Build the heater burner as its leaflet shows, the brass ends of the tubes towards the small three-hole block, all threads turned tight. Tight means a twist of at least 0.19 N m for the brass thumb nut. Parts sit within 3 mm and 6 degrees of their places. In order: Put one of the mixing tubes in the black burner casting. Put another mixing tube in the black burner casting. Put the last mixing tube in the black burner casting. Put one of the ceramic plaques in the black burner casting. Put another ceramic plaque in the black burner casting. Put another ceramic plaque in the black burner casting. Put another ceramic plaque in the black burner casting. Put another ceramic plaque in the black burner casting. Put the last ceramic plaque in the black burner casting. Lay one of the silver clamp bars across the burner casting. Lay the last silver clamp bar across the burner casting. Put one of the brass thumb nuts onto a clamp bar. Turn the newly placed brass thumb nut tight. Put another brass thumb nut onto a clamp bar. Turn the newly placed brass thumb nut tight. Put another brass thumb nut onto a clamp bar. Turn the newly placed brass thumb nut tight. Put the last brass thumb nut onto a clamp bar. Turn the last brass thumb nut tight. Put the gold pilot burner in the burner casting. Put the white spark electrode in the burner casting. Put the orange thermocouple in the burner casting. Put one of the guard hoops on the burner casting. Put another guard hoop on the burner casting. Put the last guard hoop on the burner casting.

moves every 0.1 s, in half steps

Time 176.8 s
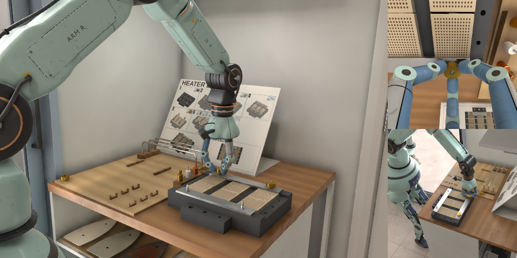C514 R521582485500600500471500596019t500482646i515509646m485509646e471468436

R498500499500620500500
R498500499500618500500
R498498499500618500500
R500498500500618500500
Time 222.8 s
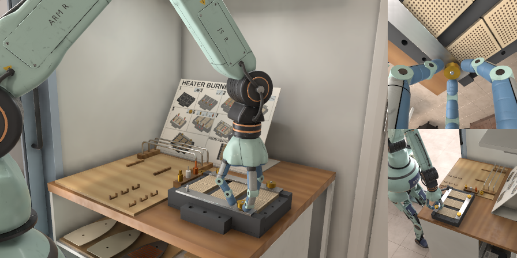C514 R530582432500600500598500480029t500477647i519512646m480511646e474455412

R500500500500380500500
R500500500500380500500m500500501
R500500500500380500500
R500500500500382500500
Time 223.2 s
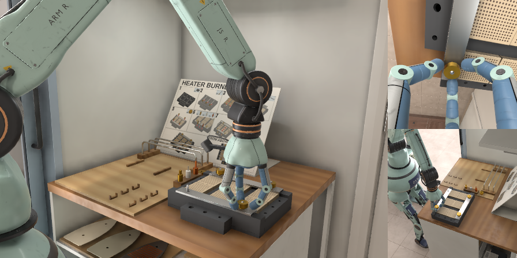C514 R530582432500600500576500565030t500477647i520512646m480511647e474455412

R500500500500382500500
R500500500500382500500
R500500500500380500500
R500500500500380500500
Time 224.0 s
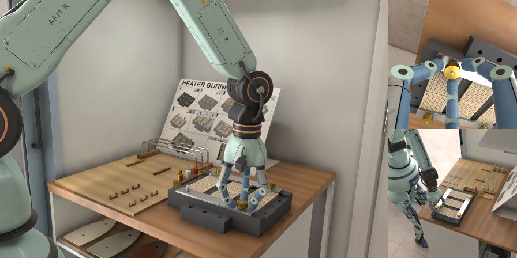C514 R530582432500600500420500561030t500477647i520512646m480511647e475455412

R500500500501380498500
R500500500500390500500t500505500i496498500m505497499
R500500500500428500500t500504500i496498500m503498499
Rt500502499i499499499m504499498
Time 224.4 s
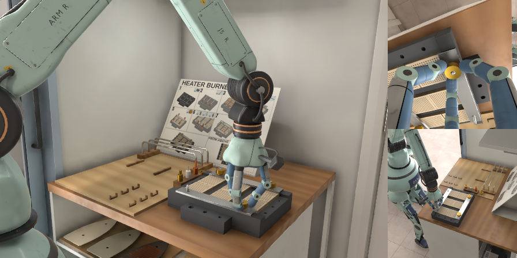C514 R530582432500600500400500490021t500482647i517510647m483508647e475455412

Rt500505497i495496497m509497496
Rt500506497i493495496m511497496
R500500500500508500500
R500498500500550500500i493495497m511497496
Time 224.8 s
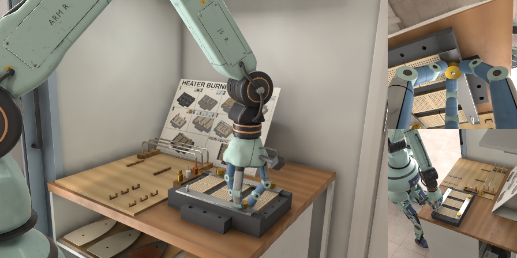C514 R530582432500600501400500491019t500483646i516510646m485508647e475455412

R498498499500594500500t500505498m509497496
R498500499499614502500m509496496
R498500499499618502500t500507497i490496496m509495495
R498500499499618502500i489496495m510495495
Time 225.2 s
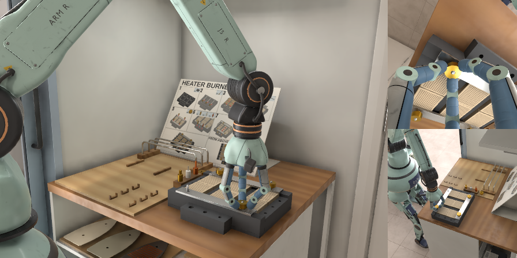C514 R530582432500600500423500564019t500483646i517508646m486508647e475455412

R498500499500620500500t500508496m511494494
R498500499500620500500
R497498500499620502500i489496495
R497498500499620502500m511495495
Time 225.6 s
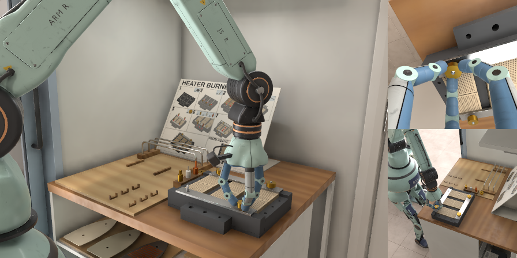C514 R530582432500600500501500600019t500483646i516509646m485508646e475455412

R497500500500622500500
R499500502500620500500
R499498502502618501500
R499498502500620500500
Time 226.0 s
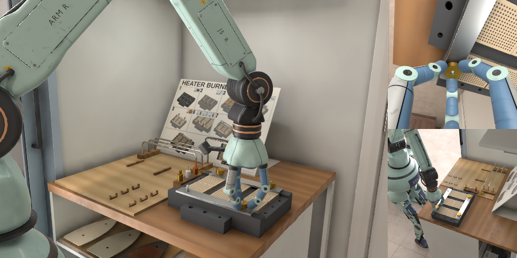C514 R530582432500600500579500561019t500483646i516509646m485508647e475455412

R500500503500620500500
R500500503500620500500
R500498503500618500500
R500500503500622500500
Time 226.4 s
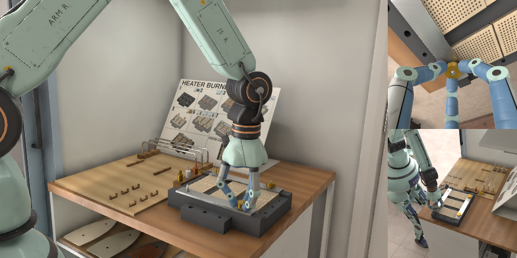C514 R529582432500600500597500475019t500483646i516509646m485508647e474455412

R502500501500620500500
R502498501501618498500
R502500501501618498500
R502500501500620500500
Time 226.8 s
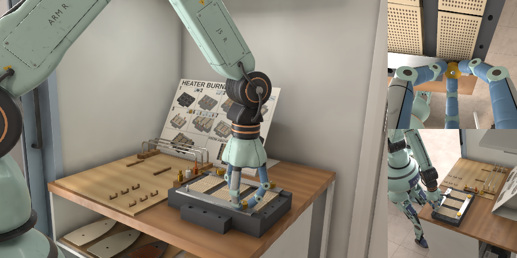C514 R529582432500600500541500409019t500483646i516509646m485508647e474455412

R503500500500618500500
R503500500500620500500
R503498500500618500500t500506498i491497496m509497496
R503500500500620500500t500502499i497499499m503499499
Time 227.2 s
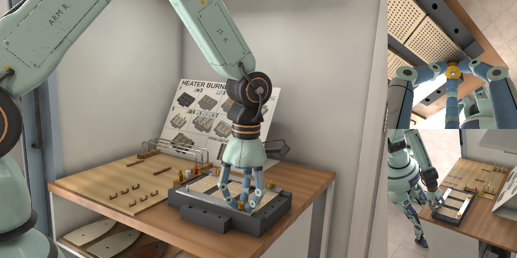C514 R529582432500600500455500411019t500483646i516509646m485508647e474455412

R501500498500604500500t500499500i501501500m499501500
R501500498500520500500t500497500i503501500m497501500
R501500498500430500500t500496500i503502500m497502500
R500500500500388500500
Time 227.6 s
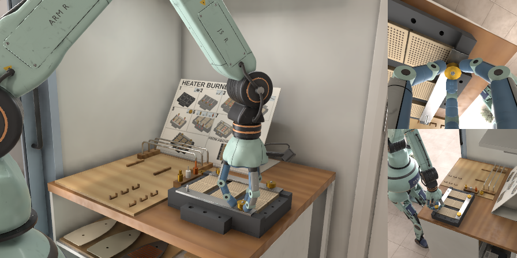C514 R530582432500600500440500420025t500480646i518510646m482509647e475455412

R500500500500382500500i501500500
R500500500500382500500t500499500i501500500m498501500
R500500500501382498500t500499500
R500500500501382498500i500501500
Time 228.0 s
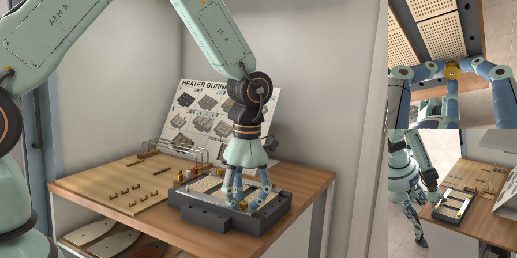C514 R530582432500600500525500403028t500478646i520511646m480511647e475455412

R500500500500380500500t500499500
R500500500500378500500
R500500500500382500500
R498500499500380500500
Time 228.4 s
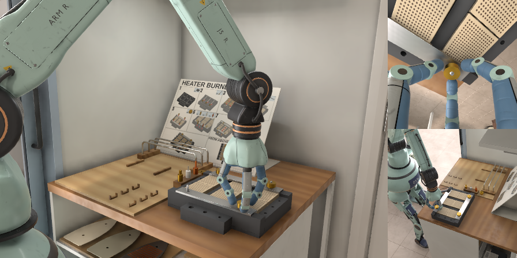C514 R530582432500600500591500459030t500477646i520512646m480511647e474455412

R500500500500380500500
R500500500500380500500
R500500500500380500500
R500500500500380500500
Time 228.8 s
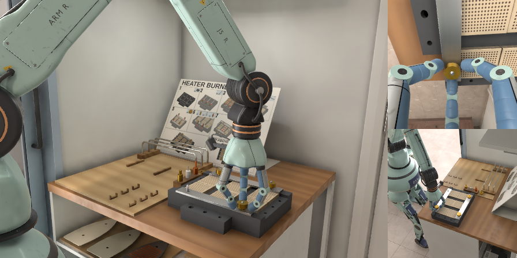C514 R530582432500600500589500546030t500477646i519512646m480511647e474455412

R500500500500382500500
R500500500500382500500
R500500500500382500500
R500500500500382500500
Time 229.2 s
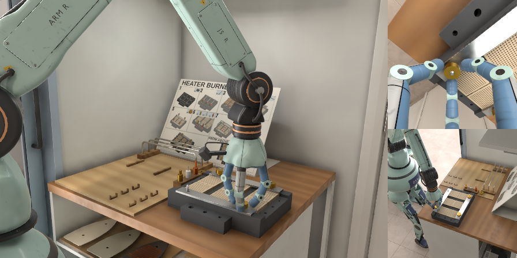C514 R530582432500600500520500598030t500477646i519512646m480511647e475455412

R500500500500380500500
R500500500501382498500
R500500500501382498500
R500500500498382499500
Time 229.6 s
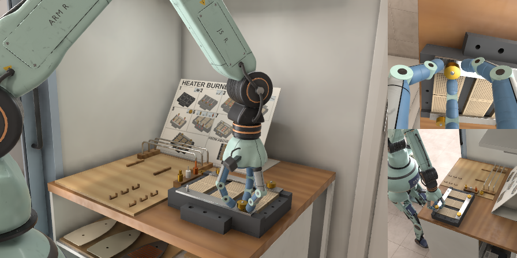C514 R530582432500600501436499577030t500477646i519512646m480511647e475455412

R500500500498380499500t500504500i497498500m506497499
R500500500500382500500
R500500500500390500500t500504500i497498500
R500500500500432500500t500505500i496498500m501500500
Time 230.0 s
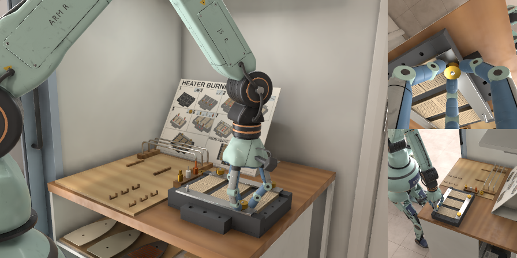C514 R530582432500600500400500500022t500481646i517510646m483508647e475455412

R500500500500474500500t500502500i499499500
Rt500503499i496497498m506498498
Rt500505497i493495496m510495496
R500500500500508500500t500506497i492494496m511494495
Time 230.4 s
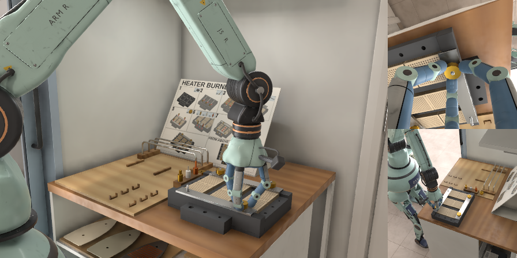C514 R530582432500600500401500489020t500482646i516510646m484508647e475455412

R500500500500546500500t500509495i488492493m514492492
R500500500500588500500t500510495m514492492
R501500498500608500500i486493493m515491492
R501498498500612500500t500512494i484492491m516490490
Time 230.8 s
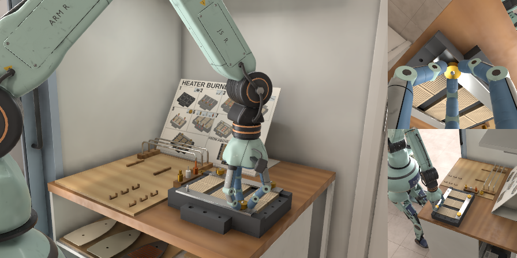C514 R530583432500600500409500542019t500483646i516509646m485508646e475455412

R498498499500610500500t500513493i482491490m518489489
R498498499500610500500t500514493i481490489m519488488
R498498499500610500500
R498498499500610500500
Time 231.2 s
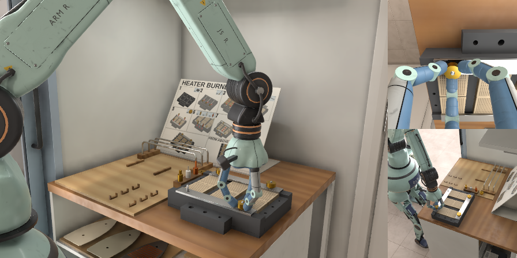C514 R530583432500600500470500595018t500483646i515509646m485508646e475455412

R500498500500610500500
R500498500500610500500
R500498500500610500500
R499498502500612500500
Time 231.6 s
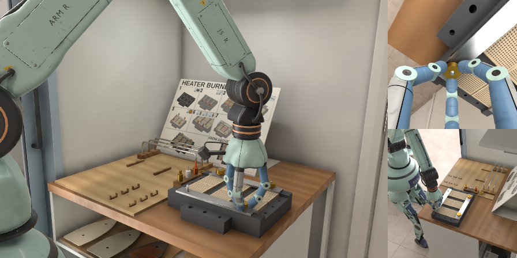C514 R530583432500600500550500587018t500483646i515509646m485507646e475455412

R499498502500614500500
R499498502502612501500
R499498502502610501500
R499498502500612500500
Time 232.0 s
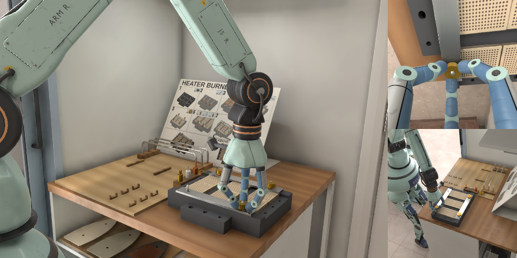C514 R530583432500600500598500521018t500483646i515509646m485507646e475456412

R499498502500612500500
R500498503500606500500
R502498501500588500500
R502498501500572500500
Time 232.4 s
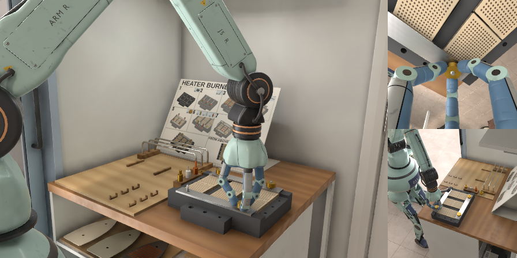C514 R529583432499600500585501447018t500483646i516507646m486508646e475456412

R500498503501562498500i480493489m517487489
R502498504501560498500
R503498502500560500500
R503498502500560500500
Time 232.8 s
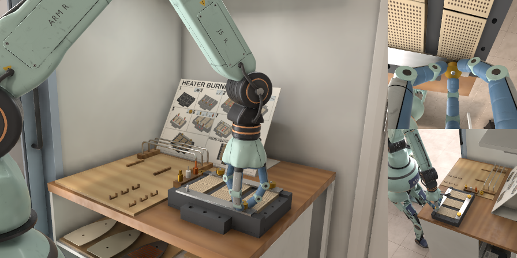C514 R529583432499600500553501415018t500483646i517506646m487509646e475456412

R503498502498560499500i478495489m514485489
R504498501498560499500
R501498498500560500500i478499489m514482488
R500498500501560498500i479502490m514480488
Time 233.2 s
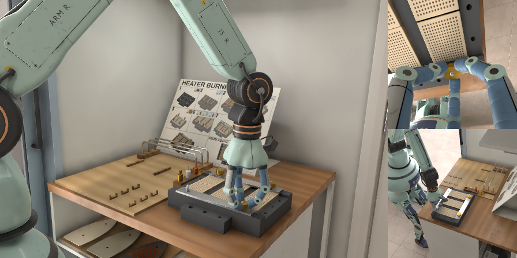C514 R530583432500600500511500401017t500484645i516502645m488512646e475456412

R500498500500560500500
R498498499500560500500i478505491m512476488
R498498499500562500500i477506491m511475488
R498498499500558500500t500510495i483503493m511482491
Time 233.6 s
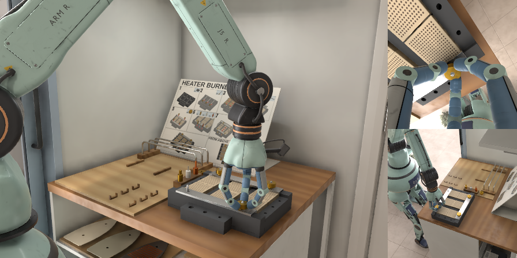C514 R530583432500600500467500406018t500484645i516501645m488513646e475456412

R498498499500536500500t500504499i495501499m504494498
Rt500499500i501501500m499500500
Rt500497500i502503500m496500500
Rt500496499i503505500m495500500
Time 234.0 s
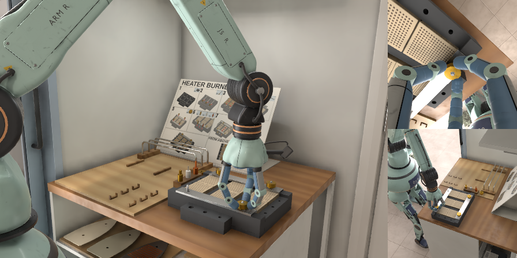C514 R530582432500600500453500412022t500481646i519500645m488516646e475455412

Rm496500500
hold
Rt500499501i501503501m497500501
Rt500498501i500505501m496498500
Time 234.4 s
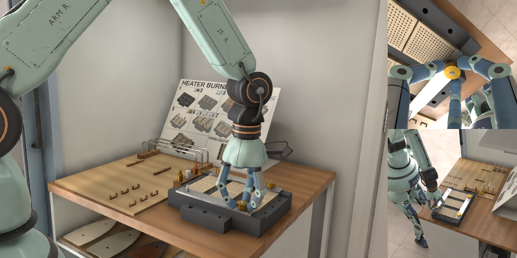C514 R530582432500600500453500412028t500478646i521505645m484515646e475455412

Ri500506501m496497500
Ri500505501m497498500
Rm498499500
Ri501502501
R500496503t500499500
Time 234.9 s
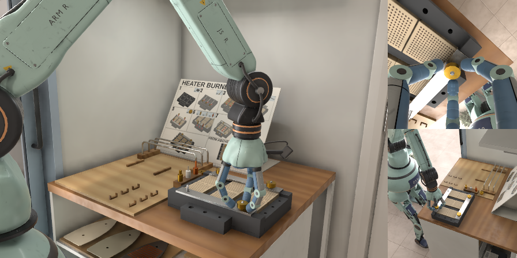C514 R530582432500600500453500412031t500477646i520511646m480513646e475455412

R499474507500496500500m499499500
R495452516500486500500t500498500i501501500m498500500
R486452540500466500500i501501500
R482462565502446501500
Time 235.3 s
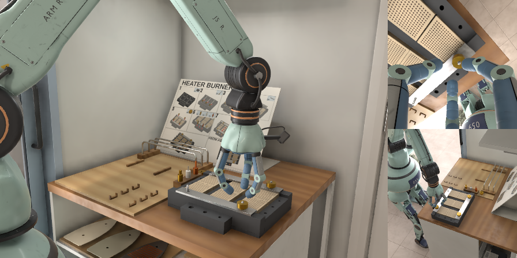C514 R528574437500600500464500407033t500475646i521512647m479512646e470452412

R479480578502434501500
R477494584503430500500
R476502585504428501500
R477502584504430501500
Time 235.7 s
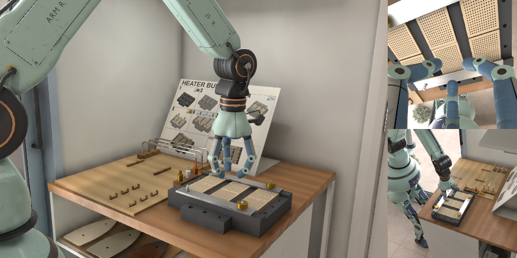C514 R523572455499600501516502401034t500475646i522512647m478513646e467453418

R477504584503430500500
R476504585503430500500
R474504584504430501500
R475504583506430499500
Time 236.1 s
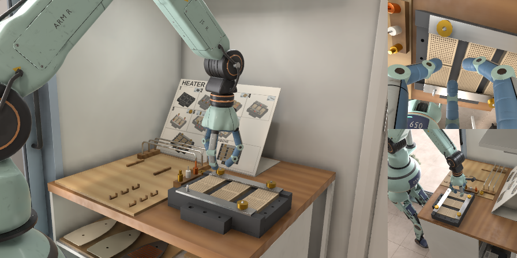C514 R518573473498600502564503423034t500475646i522512647m478513646e467457427

R477504584504428498500
R476504585504428498500
R476506585504428498500
R477510584506430499500
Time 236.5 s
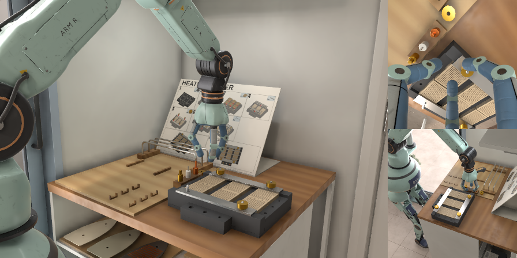C514 R513574492498600503595503468034t500475646i522512647m478513646e466463436

R478522579506436499500
R481536566504444498500
R488544544504464498500
R494542521503484500500
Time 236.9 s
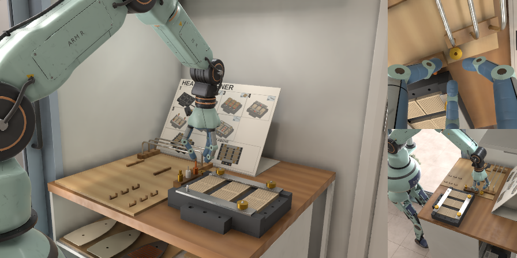C514 R509581506497600505600503508034t500475646i522512647m478513646e466472444

R499526504503494500500
R500510500
hold
R500500500
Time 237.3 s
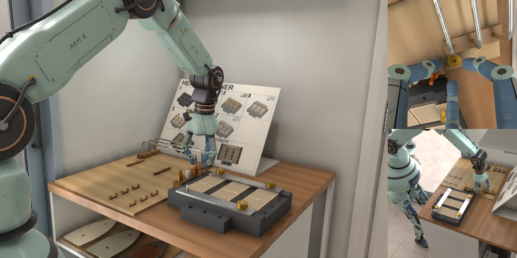C514 R509584507497600506599503511034t500475646i522512647m478513646e467474445

hold
R499506502500500497500
R496512502499500494500
R496518502499500494500
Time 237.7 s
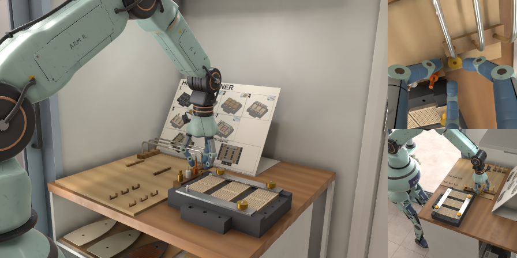C514 R508586507499600505599500510034t500475646i522512647m478513646e466474446

R498520503501500496500
R499522502
R499520502
R499522502
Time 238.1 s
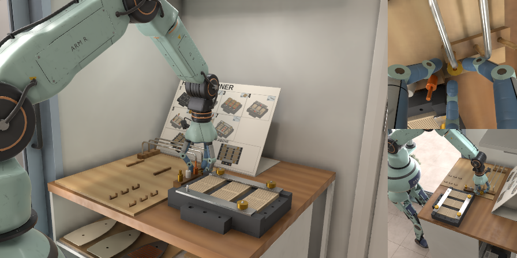C514 R508590508501600506599499510034t500475646i522512647m478513646e467476447

R500520500
R502512501
hold
Ri501500500
Rt500505500i496497500m504497500
